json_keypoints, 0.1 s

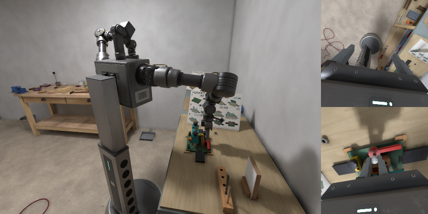R 322 -489 87, 0 0 -100, -88 -48 0, 19. L 359 260 488, 1 0 -100, 57 -82 0, 110. Base. Camera -574 -878 691, 69 62 -37, 65 -76 -5
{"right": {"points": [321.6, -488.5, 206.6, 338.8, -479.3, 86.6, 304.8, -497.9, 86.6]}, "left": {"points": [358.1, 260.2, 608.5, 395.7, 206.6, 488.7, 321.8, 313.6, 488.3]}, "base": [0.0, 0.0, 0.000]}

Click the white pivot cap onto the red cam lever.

{"right": {"points": [321.7, -488.6, 204.5, 330.7, -483.9, 84.5, 313.2, -493.4, 84.5]}, "left": {"points": [358.3, 260.1, 608.4, 395.9, 206.5, 488.7, 322.0, 313.5, 488.2]}, "base": [-0.1, 0.0, 0.000]}
